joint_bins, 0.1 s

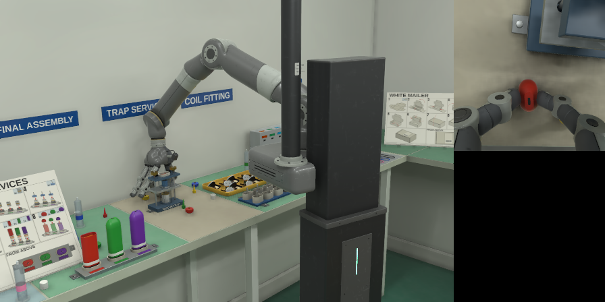R joints -21 58 6 77 -16 60 -99, 612 288 828, -15 4 -99, -30 95 8, 17, tips 0 -22 175, 30 119 162, 0 18 177, -30 116 165. Torso joints 796. Base. Camera -1099 910 1434, 86 -46 -24, -48 -88 -3

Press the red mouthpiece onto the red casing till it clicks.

128 125 128 129 127 130 128 4 128 128 128 128 126 129 128 127 127 128 126 129 128 128 128 128
